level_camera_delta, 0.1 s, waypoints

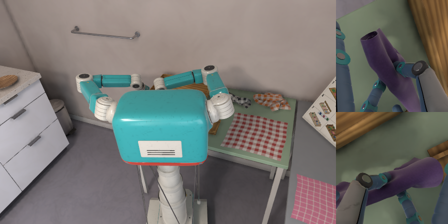R -71 981 1337, 21 87 44, -5 46 -88, 9, tips 0 -11 123, 94 0 110, 0 12 124, -92 0 112. L -219 979 1399, 20 87 44, 6 -46 88, 6, tips 0 10 122, 87 0 116, 0 -10 122, -88 0 116. Base. Camera 1095, -6 62 78, 100 9 0

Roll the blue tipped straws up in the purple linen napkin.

R498502494502500499497t500501500i499500500m500498499r497500497 L498503493502500499494t500499500i503500497m500503498r501500500
